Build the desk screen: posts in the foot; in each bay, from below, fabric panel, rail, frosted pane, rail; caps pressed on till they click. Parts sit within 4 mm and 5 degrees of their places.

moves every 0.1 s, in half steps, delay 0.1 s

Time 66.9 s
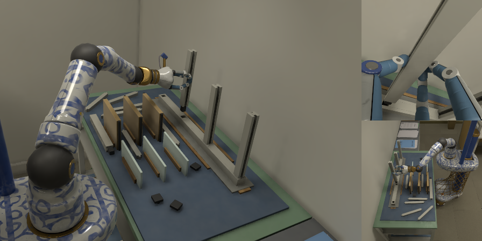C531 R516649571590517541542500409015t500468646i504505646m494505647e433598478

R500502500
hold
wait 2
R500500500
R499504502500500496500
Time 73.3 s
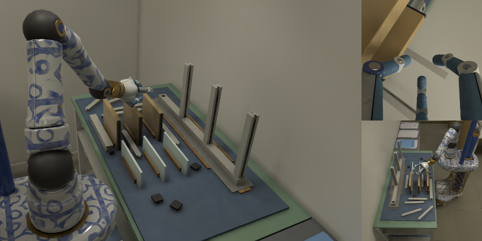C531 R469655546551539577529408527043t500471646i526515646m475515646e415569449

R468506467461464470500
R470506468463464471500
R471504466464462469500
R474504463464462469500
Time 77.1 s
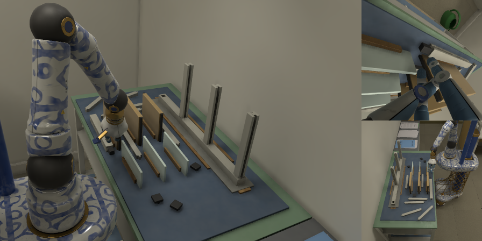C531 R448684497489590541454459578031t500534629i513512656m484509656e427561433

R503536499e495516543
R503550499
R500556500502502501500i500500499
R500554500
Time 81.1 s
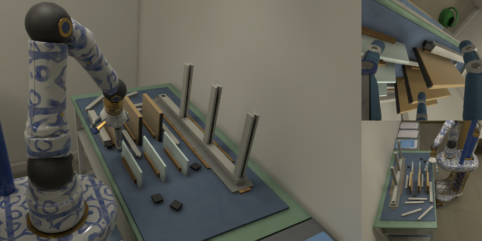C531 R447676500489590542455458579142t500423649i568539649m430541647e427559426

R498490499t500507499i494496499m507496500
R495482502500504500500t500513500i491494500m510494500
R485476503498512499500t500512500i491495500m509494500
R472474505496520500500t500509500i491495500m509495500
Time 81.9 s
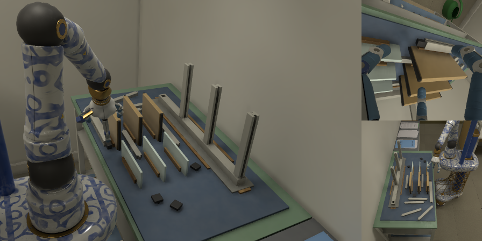C531 R440669502497591540470461587111t500435647i555532647m445532647e427557417

R441494516496550500500t500507500i491495500m510494500
R437494521495556502500t500508500i491494500m510494500
R435496524495562502500t500508500i490494500m510494500e434512539
R437496530494564503500t500508500i490494500m509495500e421520546
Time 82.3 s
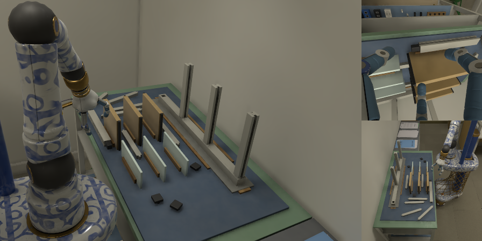C531 R426667506513593534507465593087t500443647i543525647m458524647e421558421

R442494532494564503500t500508500i495498500m505497500
R453494536494564503500t500509500i495498500m504498500
R459494542494562506500t500511500e454534560
R467496546496562507500t500507499i488493497m511494497e474534565
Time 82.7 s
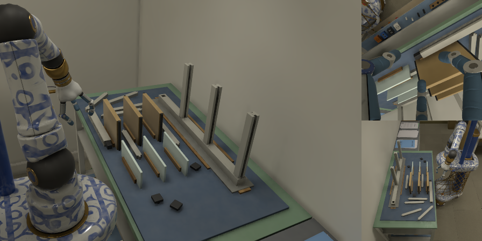C531 R414666512524595521547469583070t500452647i535520647m465520647e404564431

R478496549496564507500t500502500i499499500m501499500e481536569
R486496552496562507500t500503499i498499499m502499499e483542570
R493496555499562506500t500502500i505502501m495502501e484548568
R501494562499562506500
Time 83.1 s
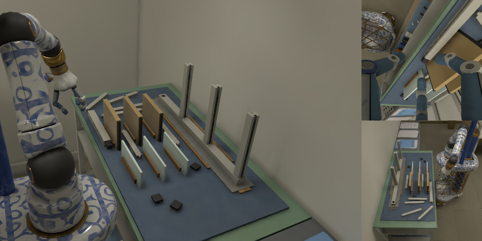C531 R407664523527596503585475546057t500460647i530517646m470517646e398572447

R508494566500562509500
R516496568502562508500i501501500m499501500
R522496569502562508500
R524500570502560508500
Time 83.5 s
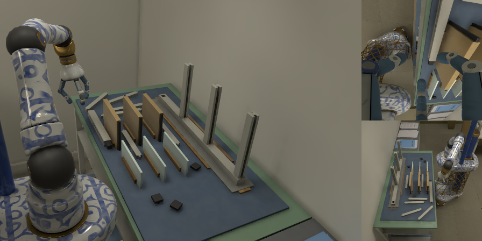C531 R408663537520598491598480501059t500462646i533518647m467518647e398586463

R527508569503556506500
R526524557504548505500
R521542545504538505500
R514562533503526504500
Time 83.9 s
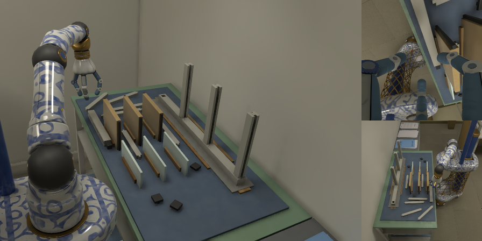C531 R413666551511598485590484459060t500462646i533519647m467519646e407603479

R509578521504516502500
R504578509
R502570501
R500550500
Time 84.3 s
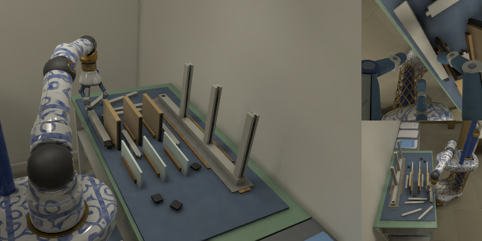C531 R415681556507599485583486447060t500462646i533519647m467519646e410613484

R500530500500500500500
R500514500
hold
hold
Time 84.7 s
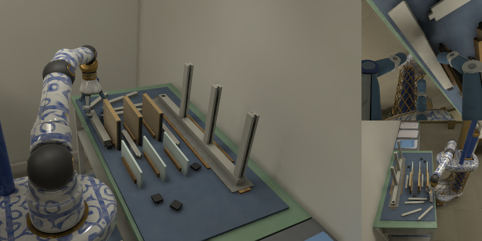C531 R415689556507599485583486447060t500462646i533519647m467519646e409616485

hold
R502506501
R502514501
R502526501
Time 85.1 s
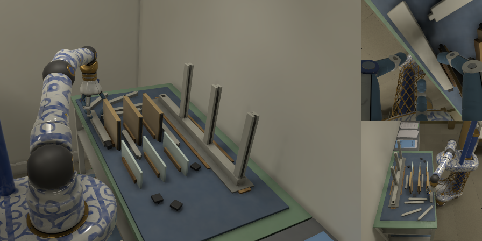C531 R415691556507599485584486447060t500462646i533519647m467519646e409616485

R502536501
R500540500500498500500
R500538500t500503500i498498500m502499500
R500528500t500505500i496497500m504498500
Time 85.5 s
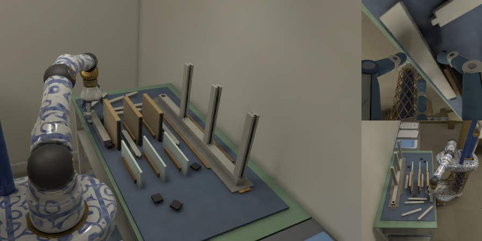C531 R416699556507599485584486448060t500462646i533519647m467519646e409619486

R500516500
R500508500t500505500i496498500m504498500
Rt500505500i496498500m504498500
Rt500505500i496498500m504498500
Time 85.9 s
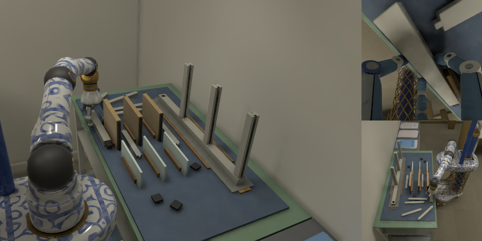C531 R415702556507599485584486448049t500468646i528516647m471517646e408621486

Rt500505500i496498500m504498500
Rt500505500i500501500m504497500
Rt500505500i500501500m504497500
Rt500505500m504497500
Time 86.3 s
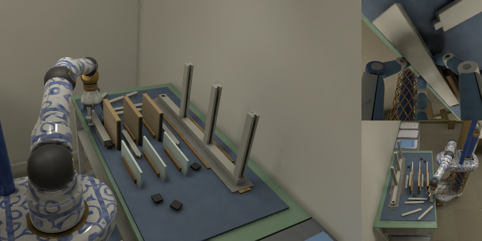C531 R416702556507599485584486448041t500475646i527516647m476514646e409621486

Rt500504500m504498500
Rt500505500m504498500
Rt500505500m504498500
Rt500505500m504498500
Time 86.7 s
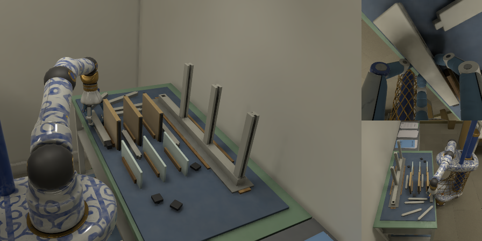C531 R415702556507599485584486448035t500479647i528516647m480511647e408621486

Rt500505500m504498500
Rt500506500m505497500
Rt500506500m505497500
Rt500507499m505497499
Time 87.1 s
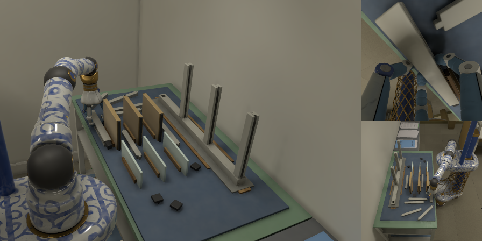C531 R415702556507599485584486448030t500484648i528517647m484509647e408621486

Rt500508499m506497500
Rt500508499
Rt500505499m505498500
Rt500501499i498498499m506497499
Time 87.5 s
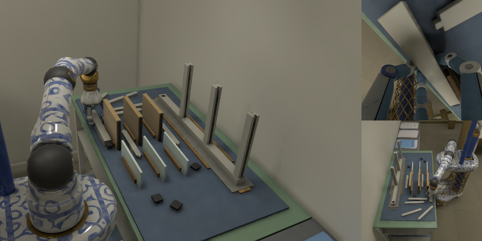C531 R415702556507599485584486448024t500489648i530518648m488506648e408621486

Rm507497499
Ri498498499m507497499
Rt500508496i491494497m508496495
Rt500520489i475485489m522488483
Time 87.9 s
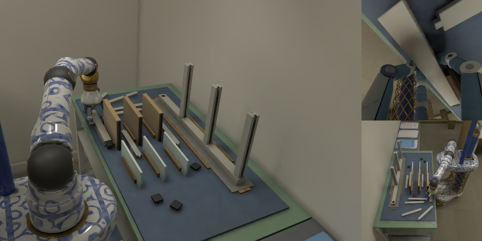C531 R416702556507599485584486448021t500489647i530518647m491504648e408621486

Rt500529480i462477477m533482468
Rt500530478i459475473m535482465
Rm534482465
R501496498t500526481i463477477m532484469
R500488500t500521487i470481484m527487478
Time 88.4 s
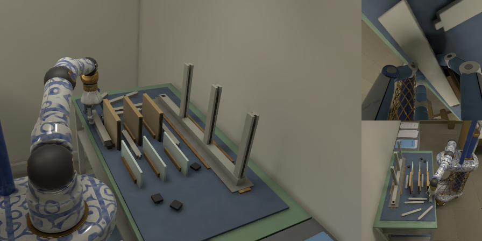C531 R416702556507599485584486448014t500494645i528518646m494501645e408621486

R500476500t500520488i471481485m526487479
R500458500t500520487
R500438500t500521486i469480483m527486476
R500418500t500524483i466478479m530484472
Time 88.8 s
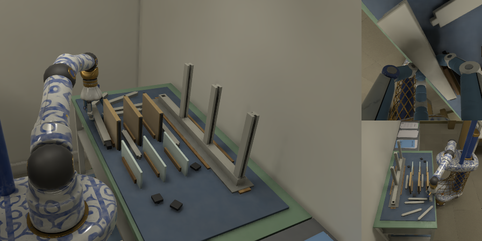C531 R415695556507599485584486448015t500494645i528518646m494502646e409619486

R500402500t500526481i462476476m533483468
R499396497t500528479i461475474m534482465
R497398496
R489418494
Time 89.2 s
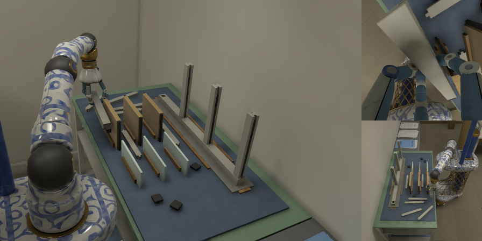C531 R415677557507599486584487447014t500494645i528518646m494502646e411612484

R484448491
R477486488
R472520485
R470554484e457486484
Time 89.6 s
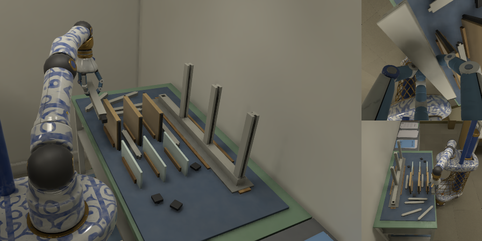C531 R411666555507599486584486448014t500494645i528518646m494502646e411610483

R474576486e458500489
R481574490
R488560493
R496542495
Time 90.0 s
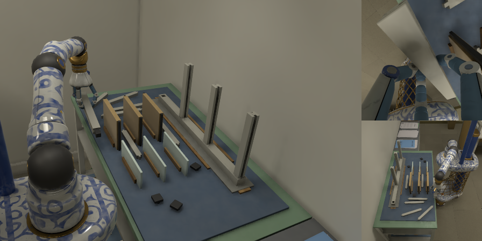C531 R406682552507599485584486448014t500494645i528518646m494502646e403609481

R499526497
R500510500
hold
hold
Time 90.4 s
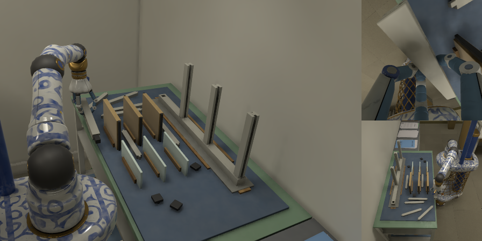C531 R406687552507599485584486448014t500494645i528518646m494502646e402610481

hold
B500502500
B501506500
B501510500
B502515500
B503519500
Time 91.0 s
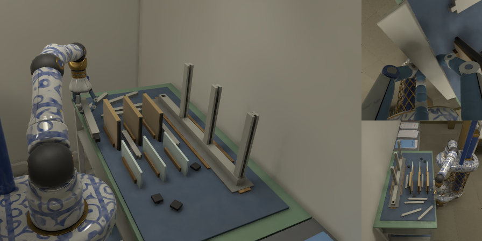C531 R405687554507599485584486448014t500494645i528518646m494502646e401610483

B503523500
B503526499
R498498499 B504530499
B504534500
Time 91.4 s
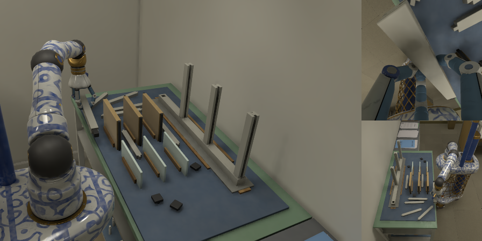C531 R402687564507599485584486447014t500494645i528518646m494502646e398610493

B505537500
B505539500
B505541499
B505542499
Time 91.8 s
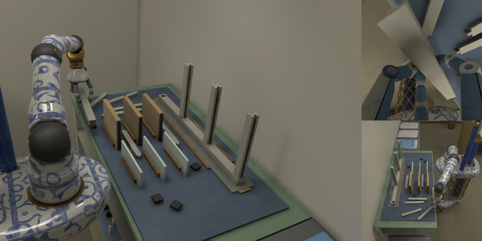C531 R396687579507599485584486447014t500494645i528518646m494502646e392610508

B506544500
B506546500
B506547499
B506546499
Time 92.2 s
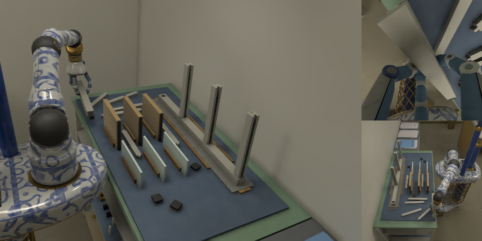C531 R389687598507599485584486447014t500494645i528518646m494502646e385610527

B506547500
B506546500
B506545499
B506543499
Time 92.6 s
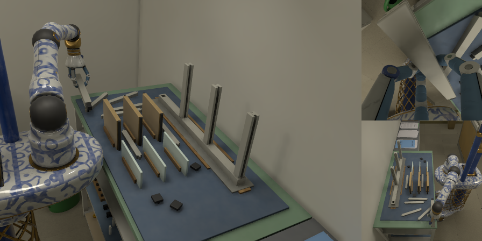C531 R382687617507599485584486447014t500494645i528518646m494502646e378610546

B505542500
B505540500
B505537500
B504534500
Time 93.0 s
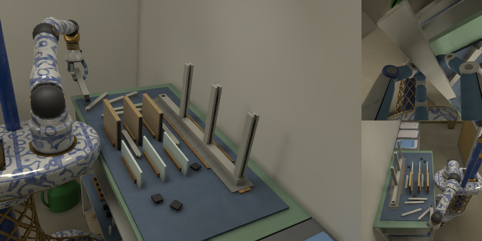C531 R376687635507599485584486447014t500494645i528518646m494502646e372610564

B504531499
B504528499
B503524500
B502520500
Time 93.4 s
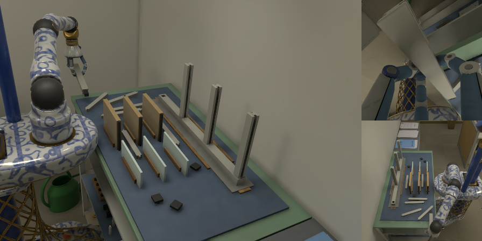C531 R371687649507599485584486447014t500494645i528518646m494502646e367610578

B502516500
B502512500
B501507500
hold
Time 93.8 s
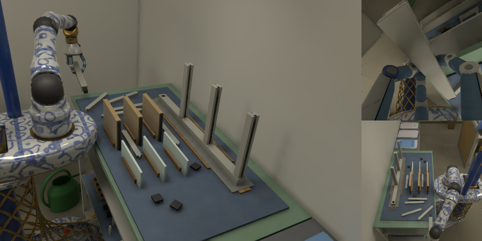C531 R369687656507599485584486447014t500494645i528518646m494502646e364610585

hold
hold
hold
hold
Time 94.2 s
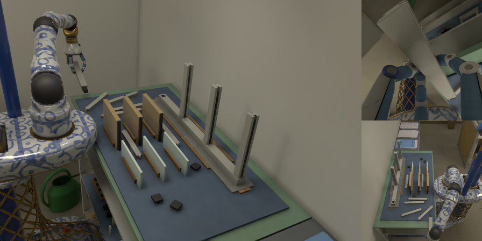C531 R369687656507599485584486447014t500494645i528518646m494502646e364610585

hold
R509492500503502499500
R521484500508504498500
R538474497516504495500
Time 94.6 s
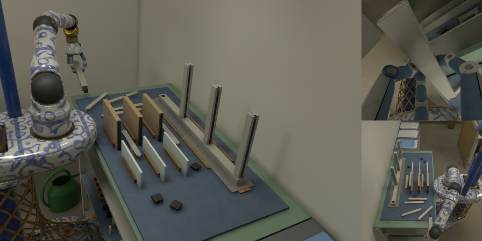C531 R370686656507599487583487446014t500494645i528518646m494502646e364609585

R556466496523506492500
R575458495529508488500
R590452494535508485500
R599450489538504484500
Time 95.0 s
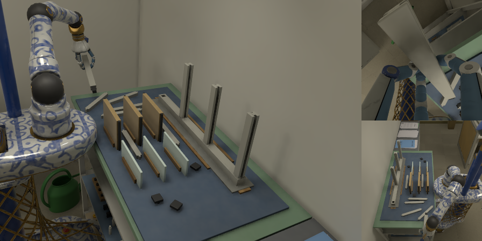C531 R384679656513599506579493440014t500494645i527518646m494501646e363596577

R602450487539502482500
R603450485540500481500
R603450482540496481500
R601450481543496484500
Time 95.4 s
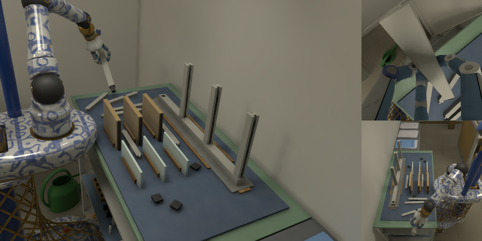C531 R404670655523592532578502438014t500494645i527519646m494501646e366580563

R602452484544500490500
R592458486540502492500
R580462486537504495500
R576464484536506497500
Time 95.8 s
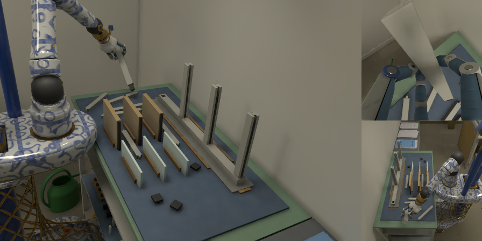C531 R428658652530573562579517442014t500494645i526519646m494501646e379569552

R579464483539506496500e598480457
R579464483542508498500i463473474e584490466
R578464481542520507500
R580466477542532515500
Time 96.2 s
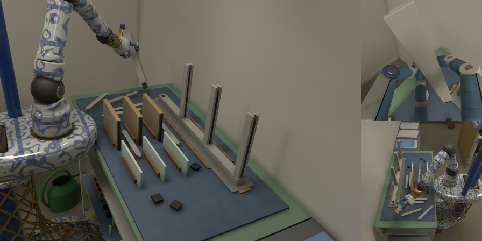C531 R445650649536551578575533443014t500494645i526520646m493501646e398564544

R581472475539540521500
R580478470536546522500
R578480465535550519500
R577482457532554517500
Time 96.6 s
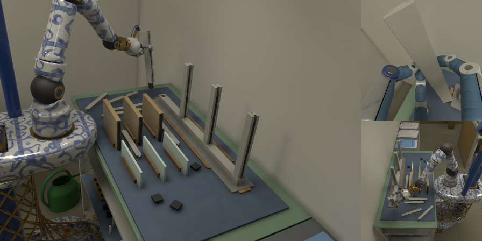C531 R464644642555535576548561437014t500494645i526520646m493501646e403565543

R576486455526556514500
R570490454523554512500
R558494459518548509500
R546498465513538505500
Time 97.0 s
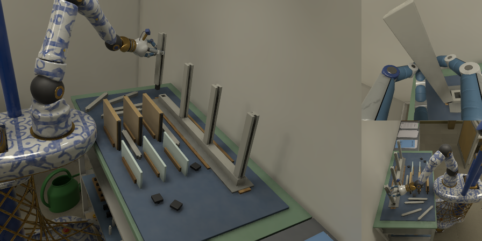C531 R479641633576529559519576438014t500494645i526520646m493501646e404566545

R528504477509526505500
R516506486504516502500
R506504494500508500500
R501500498
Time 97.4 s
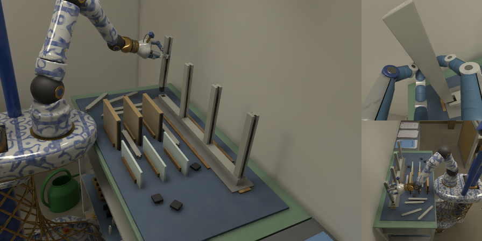C531 R487642627586528543503581442014t500494645i526519646m494501646e404568549

hold
hold
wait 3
R499498502502500501500
hold
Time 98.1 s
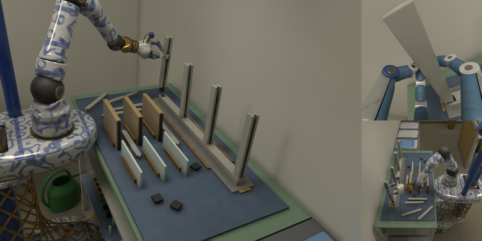C531 R487642627586528542503581441014t500494645i526519646m494501646e404568549

hold
R498500499
R498502499499500497500
R499506502498500495500
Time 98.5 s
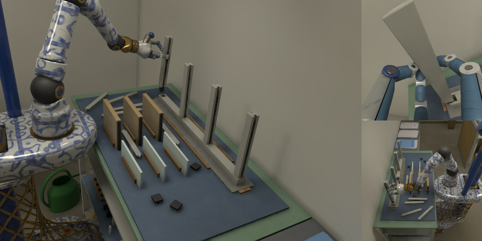C531 R487642627586528543502582442014t500494645i526519646m494501646e404568549

R499510502497500494500
R500510500497500494500
R500508500497500494500
R498510499497500494500
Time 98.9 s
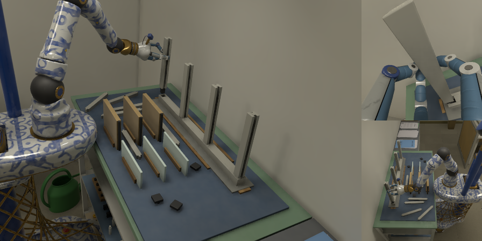C531 R487644627587525542506580441014t500494645i526519646m494501646e405569551

R498510499
R500508500
R500508500
R500510500
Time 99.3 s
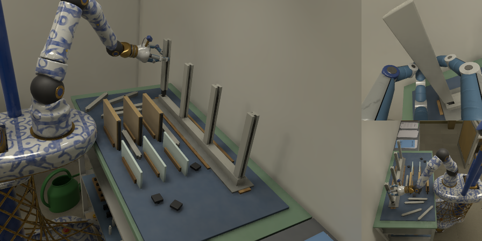C531 R487646627588523542508579439014t500494645i526519646m494501646e405571554

R500510500
R499508497e495504509
R499512497
R500498500
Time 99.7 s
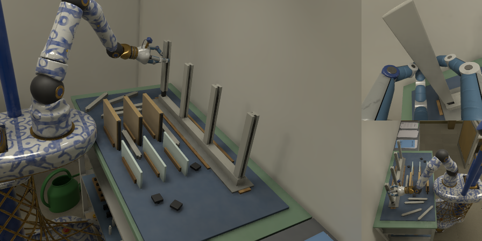C531 R487648627588523542508579440014t500494645i526519646m494501645e405572555

R502498501
hold
hold
hold
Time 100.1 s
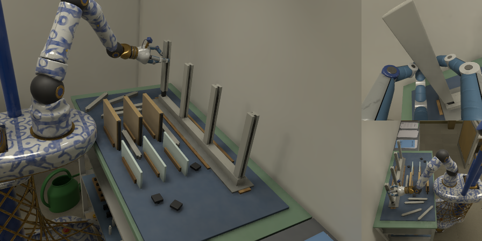C531 R487647628588523542508579439014t500494645i526519646m494501645e405572555

hold
R498498499
R499496497499502502500
R501494498
hold
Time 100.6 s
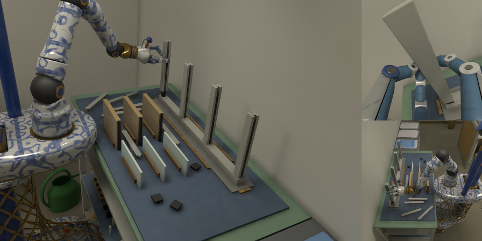C531 R487647627588524541507579439014t500494645i526519646m494501645e405571555

R500496500498500499500
hold
hold
hold
R500498500500502500500
